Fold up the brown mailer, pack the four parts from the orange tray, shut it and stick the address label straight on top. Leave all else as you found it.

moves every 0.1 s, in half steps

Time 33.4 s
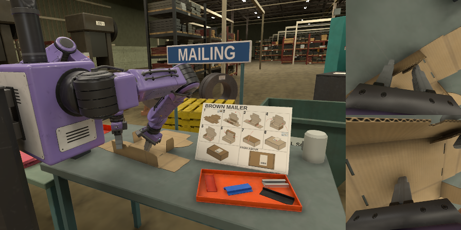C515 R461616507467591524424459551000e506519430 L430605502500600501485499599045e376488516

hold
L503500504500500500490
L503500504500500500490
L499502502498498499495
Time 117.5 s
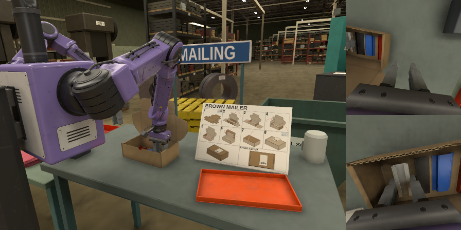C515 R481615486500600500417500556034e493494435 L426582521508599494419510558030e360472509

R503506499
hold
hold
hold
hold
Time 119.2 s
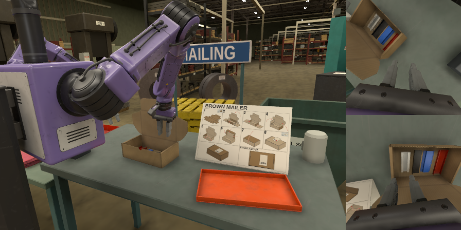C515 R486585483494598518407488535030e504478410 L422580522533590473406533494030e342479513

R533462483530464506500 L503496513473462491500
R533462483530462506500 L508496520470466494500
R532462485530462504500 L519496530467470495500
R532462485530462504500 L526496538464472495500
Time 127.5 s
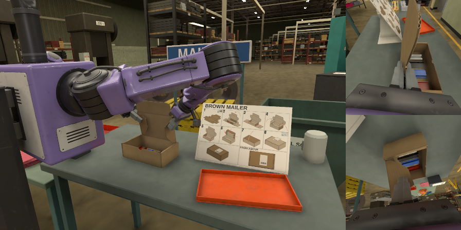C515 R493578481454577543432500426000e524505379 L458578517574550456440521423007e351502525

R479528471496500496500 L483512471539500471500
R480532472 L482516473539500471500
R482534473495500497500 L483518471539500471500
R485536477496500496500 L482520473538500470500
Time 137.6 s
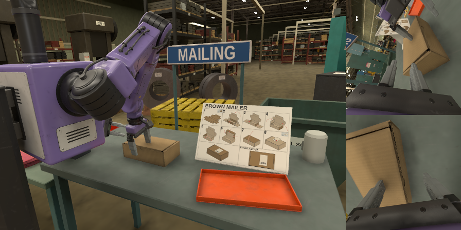C515 R460601482509598515448518416094e485480432 L437589512597522490476595478034e307543505

Re503512508
R500504500
hold
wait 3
L501500503
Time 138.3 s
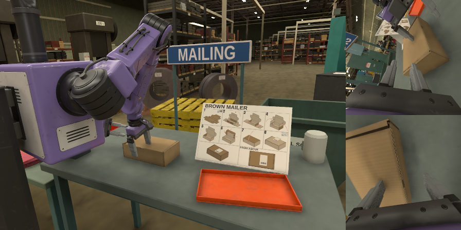C515 R460602482509598515448518416094e485481433 L437589512597522490476595478034e308543505

hold
L501502503
hold
hold
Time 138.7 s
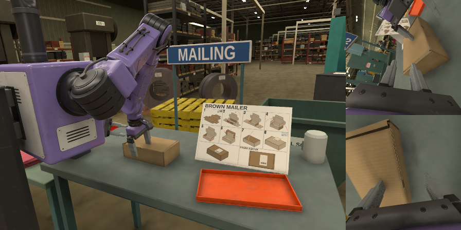C515 R460602482509598515448518416094e485481433 L437589512597522490476595478034e308543505

hold
R500454500 L500482500
R500414500e521460450 L500466500
R500412500e521460450 L500466500
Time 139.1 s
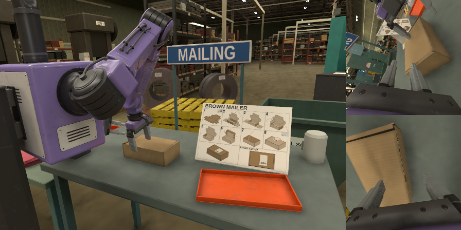C515 R460594482509598515448518416094e486478430 L437586513597522489476595478034e307541506

hold
L501494498
hold
R501500503
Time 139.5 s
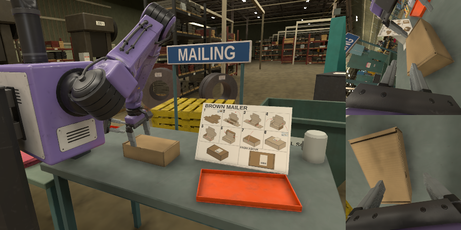C515 R460590482509598515448517416094e488475426 L437584512597522490476595478034e307540506

hold
hold
L499498497
R501498498 L501498498
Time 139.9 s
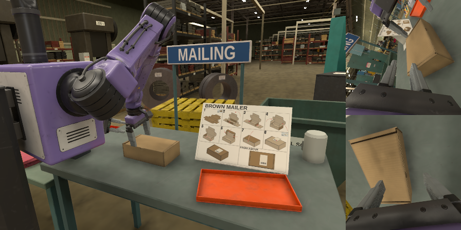C515 R460590482509598515448517416094e488475426 L437584512597522490476595478034e307540506

hold
hold
hold
B499500501
B494500508
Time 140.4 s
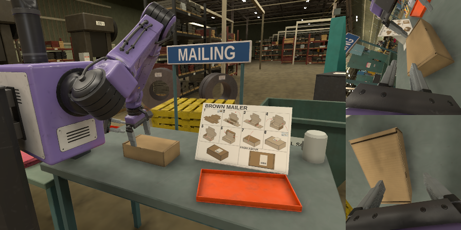C515 R460590482509598515448517416094e488475426 L437584512597522490476595478034e307540506

B485500522
R498500499 L496498498 B473499541
B463498562
R491496496 L489496495 B454496576
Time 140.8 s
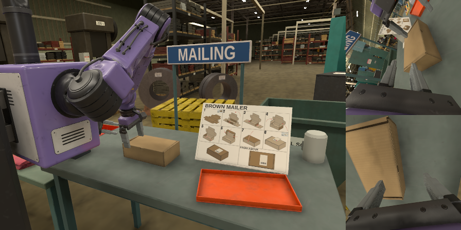C515 R452591480507599515453517414094e481475425 L428584509597522494477595477034e294540492

L491496496 B448495584
R496498498 B445494587
L501498498 B445494585
B448494580
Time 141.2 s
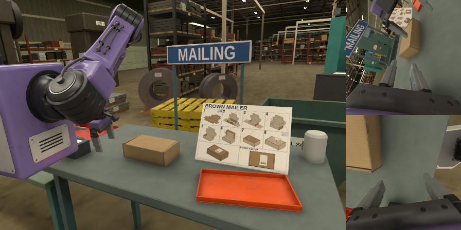C515 R419590472504598517475517405094e462475427 L388584494596522518484595472034e266540450

B453495570
B461496557
B470497540
B482498523
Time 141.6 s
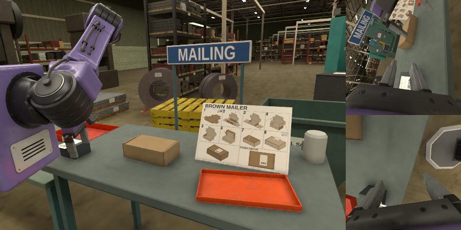C515 R397590461501598518491518402094e448475424 L363584478591522534489595470034e251540414

R506502505 L506504505
R506502505 L508504506
hold
R502502501
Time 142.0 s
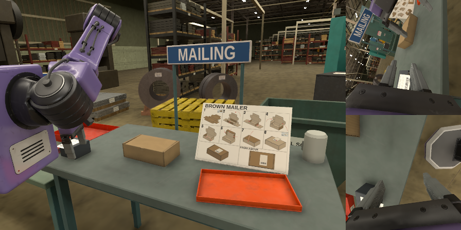C515 R397590461501599517492517402094e448475423 L363584477591522535489595470034e250540411

hold
L498496495
hold
hold
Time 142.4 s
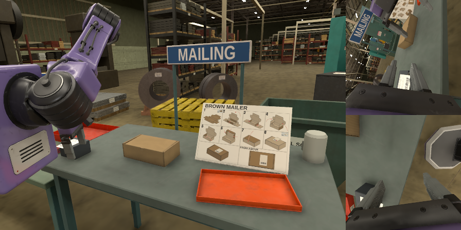C515 R397590460501598517493517402094e448475423 L362584476591522535489595470034e250540411

hold
hold
hold
R541498512500504509500 L490510511499490506500 B500500500
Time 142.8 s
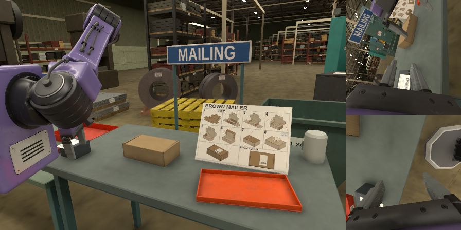C515 R397590460501598517493517402094e448475423 L362584477591522535489595470034e250540411

R582496528502510519500 L482522522499480515500
R619494540501514525500 L477532533498470521500
R625494540503516526460e647532453 L480534535498468521500
R626494539503514526460 L481532533498468521500
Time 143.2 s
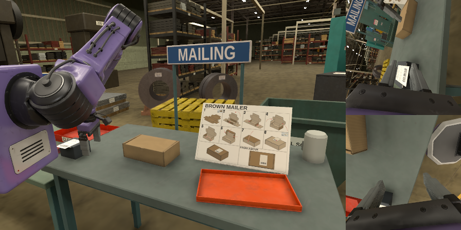C515 R413589466490598518484517403092e467478418 L359588481582531547484593467034e250541410

R622494539503514526460 L481534533499470520500
R621494540503514526460 L487544540498476517500
R621496540501516525460 L496552547499482511500
R622496541503516526500 L503542539499490506500
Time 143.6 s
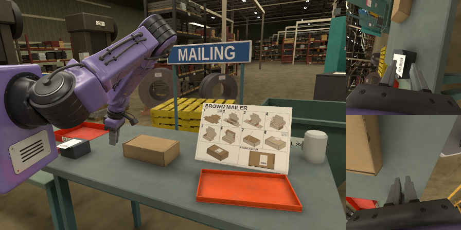C515 R434588472476595521473515405012e489488406 L357595488571539559480591464034e252547411

R622496541503516526500e580578430
R622494541503514526500
R622494539501514525500
R622494539503514526500
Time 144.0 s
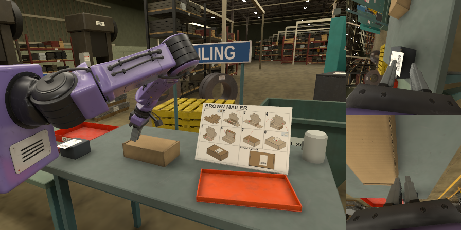C515 R455587479464590525463510408012e501501395 L357598491569540560480591463034e254549412

R621494540503516526500
R622494541503516526500
R622494541503514526500
R621494540503514526500
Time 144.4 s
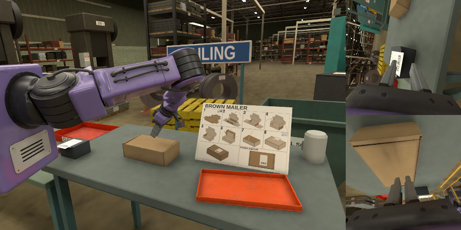C515 R476586486452583529453505412012e504509392 L357598491569540560480591463034e254549412

R613494539504514524500
R578494528503510517500
R542496514
hold
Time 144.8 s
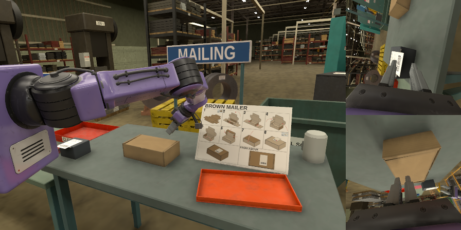C515 R492585491445576534448500414012e503514397 L357598491569540560480591463034e254549412

L498500499
R498500499
hold
hold
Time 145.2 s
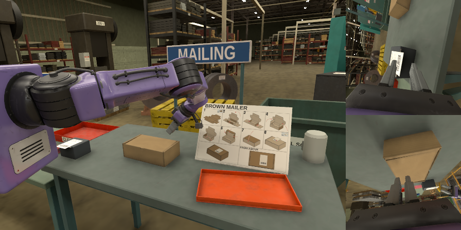C515 R492585491445576534448500415012e503514397 L357598491569540560480591463034e254549412

R499502502
R499502502 L499500502
hold
R500502500
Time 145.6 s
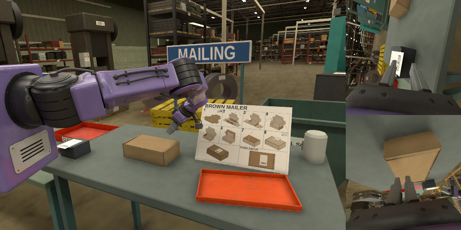C515 R492586492445576534448500415012e503514397 L357598491569540560480591463034e254549412

hold
hold
hold
L509500518
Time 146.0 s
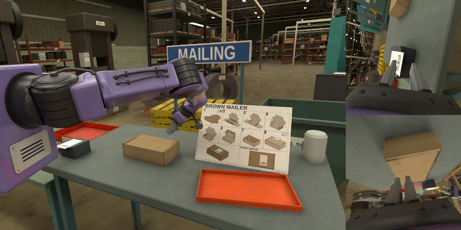C515 R492586492445576534448500415012e503514397 L357598491569540560480591463034e254549412

L518500536
L525500548
L523500543
L515500528
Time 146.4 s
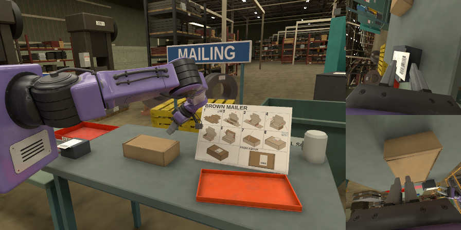C515 R492586492445576534448500415012e503514397 L361599498569540560480591463034e257550418

hold
hold
hold
L500500500500500500466
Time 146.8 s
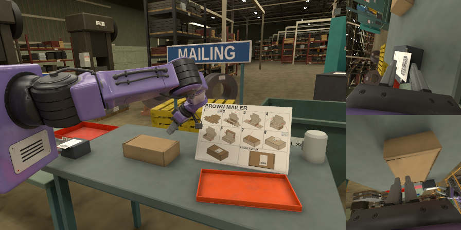C515 R492586492445576534448500415012e503514397 L361598499569540560480591463033e258551419

L500500500
hold
hold
hold
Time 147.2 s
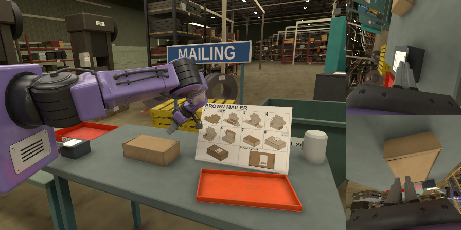C515 R492586492445576534448500415012e503514397 L361598499569539560480591464000e258551419

hold
L498460495
L499416493e479452505
L510388489e478444509
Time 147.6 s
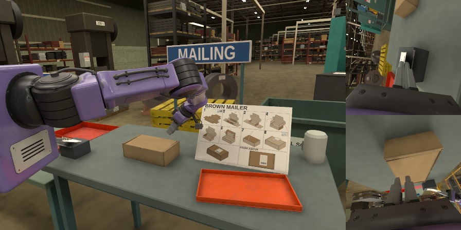C515 R492586492445576534448500415012e503514397 L361590499569540560480591463000e257547420

L530400488
L568434489
L601466490
R501502503 L625490491500502500500
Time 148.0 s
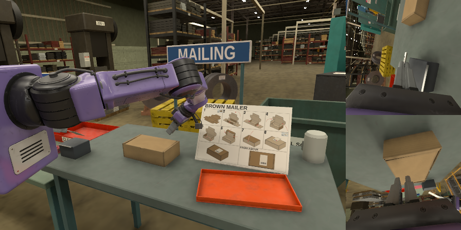C515 R492586492445576534448500415012e503514397 L373579497569540560480591463000e259546425

L632500490e592568562
L636502488e603566558
L634500487e610562553
L634500487500502500500e614552548
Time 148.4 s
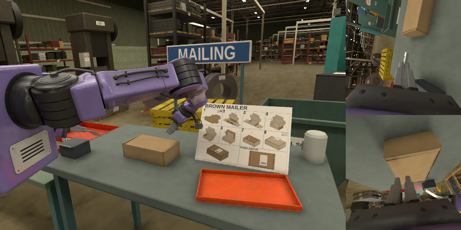C515 R492586492445576534448500415012e503514397 L396579495570540560479591463000e276557435

L636502488e620542542
L636502488500502500500e622534537
L636502488e626526530
L634502487e627520523
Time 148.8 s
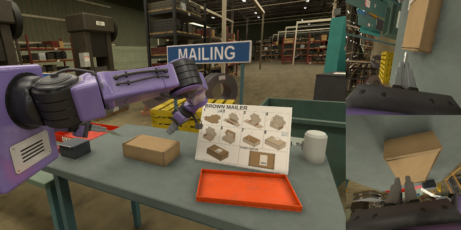C515 R492586492445576534448500415012e503514397 L417579493570540559479591463000e297563442

L633502489500502500500e629512515
L635502489e631504507
L635504489e630498500
L635502489e631492492
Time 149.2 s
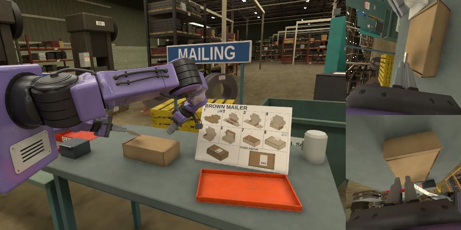C515 R492586492445576534448500415012e503514397 L443580491571540558478591463000e319564444

L634502487500502500500e632484483
L634502487e633476475
L627502488e629470466
L589502491
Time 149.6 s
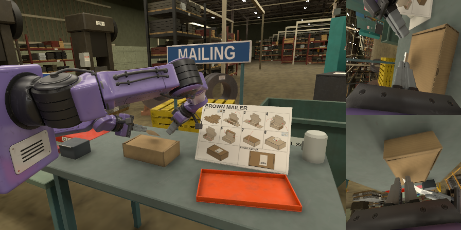C515 R492586492445576534448500415012e503514397 L466580489571541557478590464000e343561441

hold
hold
hold
hold
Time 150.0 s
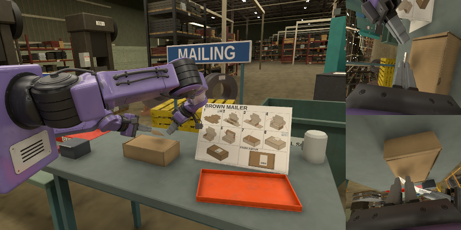C515 R492586492445576534448500415012e503514397 L469580489571540557478590464000e348559439

hold
hold
R468516520 L499536497
R434530543 L496570496500502500500
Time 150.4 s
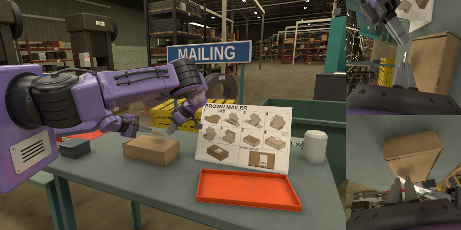C515 R490587493445576534448500415012e503514397 L470583488571541557478591464000e348559438

R403544559 L491594491
R404546562 L489582490
R432542542500502500500 L492554489
R468534520 L496526491
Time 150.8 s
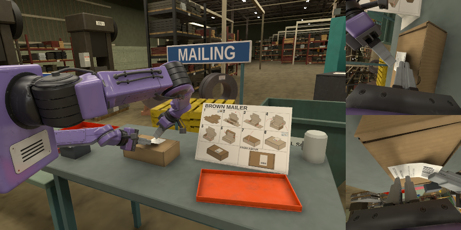C515 R475595503445576534448500415012e497516408 L468596487572540557478591464000e348564434

R495528502
R501526498
hold
R500516500 L501500498500500500500
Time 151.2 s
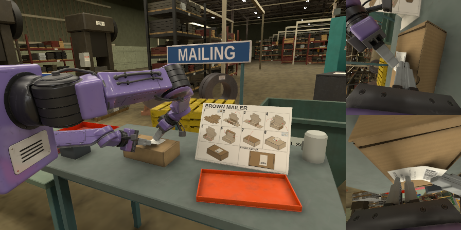C515 R475597503445576535447501415012e496518409 L468596487572540557478591464000e348564434

hold
L501500498
hold
L501502503500500500500
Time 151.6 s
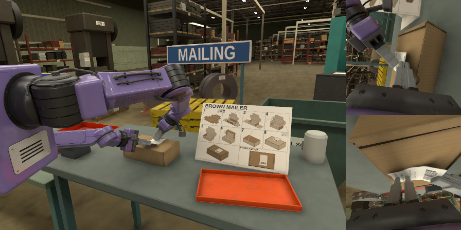C515 R475597503445576535447501415012e496518409 L468596487572540557478591464000e348565434

hold
hold
hold
L501502503499500502516
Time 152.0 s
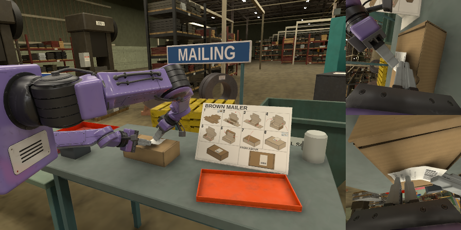C515 R475597503445576535447501415012e496518409 L468596487572540557478591464001e348565434

hold
hold
hold
L498504499
L479492480
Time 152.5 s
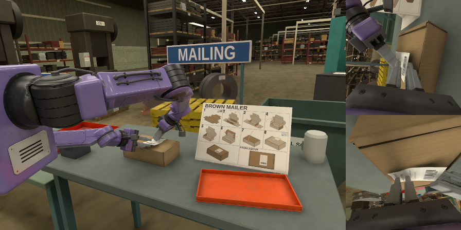C515 R475597503445576535447501415012e496518409 L468596487572539558478591465015e348564434

L452476458
R500502500 L424456469
R497488496 L410444502e399502541
R483486471 L427454526e423494533
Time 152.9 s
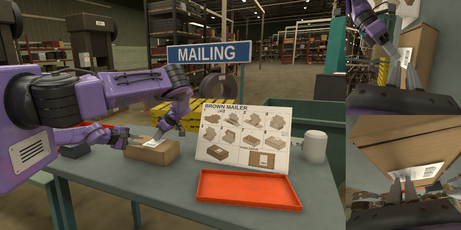C515 R475597502445576535447501415012e496518409 L458590482571540557478591464016e335567439

R463490441498500499500 L458472521
R462508434
R475524456
R495528484 L501498498
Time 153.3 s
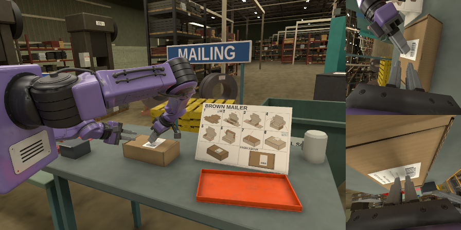C515 R469597493446577534447501415012e501514402 L452586484572540557478591464016e330566441

hold
R499504502
R497490501
R490486488
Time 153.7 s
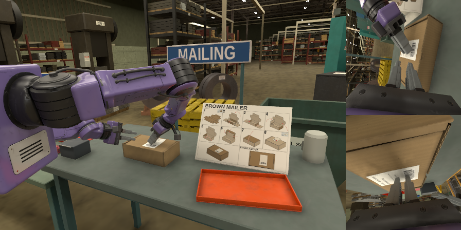C515 R469597493446577534447500415012e501514401 L452586484571540557478591464016e330566441

R480486472
R480506468
R487526478
R496532491
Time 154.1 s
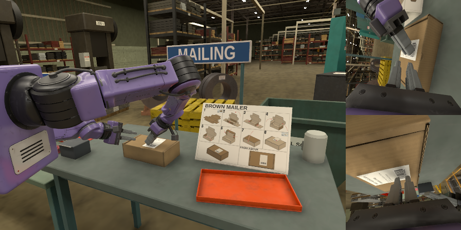C515 R466597489446577534447500415012e502513398 L452586484571540557478591464016e330566441

R500520500
R502498501
R502472501
R502464501
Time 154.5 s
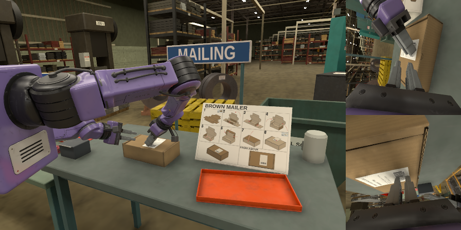C515 R466598489445576534447501415012e502513398 L452586484571540557478591464016e330566441

hold
hold
hold
R499500502
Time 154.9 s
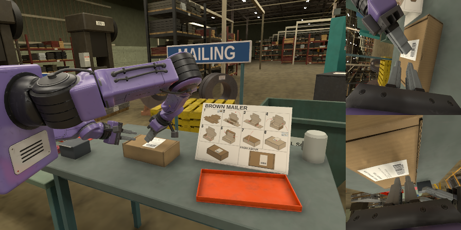C515 R466593489445577534447500415012e503511397 L452586484571540557478591464016e330566441

hold
hold
hold
R498496499
